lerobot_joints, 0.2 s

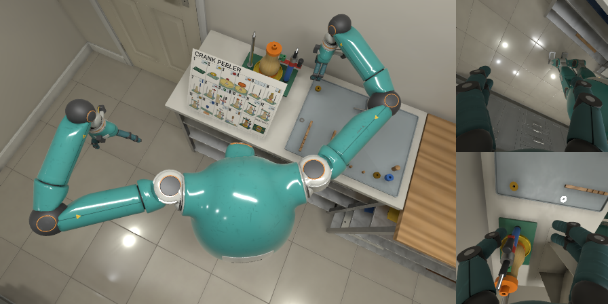R joints 94 78 -67 83 -79 101 46, 498 -375 223, -2 0 -100, -95 32 2, 72, tips 0 -51 146, 12 39 141, -12 38 140. L joints 105 127 -70 127 -60 103 -63, 232 430 277, 0 0 -100, 0 -100 0, 126, tips 0 75 145, 12 -74 147, -12 -74 147. Torso joints 476. Base. Camera -115 61 1131, 30 -3 -95, -10 -100 0
{"right_j1.pos": 93.8, "right_j2.pos": 78.0, "right_j3.pos": -66.9, "right_j4.pos": 83.1, "right_j5.pos": -78.7, "right_j6.pos": 101.0, "right_j7.pos": 46.3, "right_grip.pos": 57, "right_thumb_x.pos": 0.0, "right_thumb_y.pos": -51.0, "right_thumb_z.pos": 145.8, "right_index_x.pos": 11.5, "right_index_y.pos": 39.0, "right_index_z.pos": 141.4, "right_middle_x.pos": -11.5, "right_middle_y.pos": 38.1, "right_middle_z.pos": 140.4, "left_j1.pos": 104.6, "left_j2.pos": 127.3, "left_j3.pos": -70.2, "left_j4.pos": 127.1, "left_j5.pos": -59.7, "left_j6.pos": 103.5, "left_j7.pos": -63.0, "left_grip.pos": 100, "left_thumb_x.pos": 0.0, "left_thumb_y.pos": 75.1, "left_thumb_z.pos": 145.4, "left_index_x.pos": 11.5, "left_index_y.pos": -74.0, "left_index_z.pos": 146.6, "left_middle_x.pos": -11.5, "left_middle_y.pos": -74.0, "left_middle_z.pos": 146.6, "t1.pos": 476.5, "forward.pos": 0.0, "left.pos": 0.0, "turn_left.pos": 0.0}

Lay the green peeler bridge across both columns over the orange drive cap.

{"right_j1.pos": 88.8, "right_j2.pos": 85.5, "right_j3.pos": -65.8, "right_j4.pos": 91.9, "right_j5.pos": -77.7, "right_j6.pos": 97.5, "right_j7.pos": 37.2, "right_grip.pos": 46, "right_thumb_x.pos": 0.0, "right_thumb_y.pos": -41.9, "right_thumb_z.pos": 140.8, "right_index_x.pos": 11.5, "right_index_y.pos": 32.1, "right_index_z.pos": 131.2, "right_middle_x.pos": -11.5, "right_middle_y.pos": 32.6, "right_middle_z.pos": 131.6, "left_j1.pos": 104.6, "left_j2.pos": 127.2, "left_j3.pos": -70.2, "left_j4.pos": 127.1, "left_j5.pos": -59.8, "left_j6.pos": 103.5, "left_j7.pos": -63.0, "left_grip.pos": 100, "left_thumb_x.pos": 0.0, "left_thumb_y.pos": 75.1, "left_thumb_z.pos": 145.4, "left_index_x.pos": 11.5, "left_index_y.pos": -74.0, "left_index_z.pos": 146.6, "left_middle_x.pos": -11.5, "left_middle_y.pos": -74.0, "left_middle_z.pos": 146.6, "t1.pos": 476.5, "forward.pos": 0.0, "left.pos": 0.0, "turn_left.pos": 0.0}
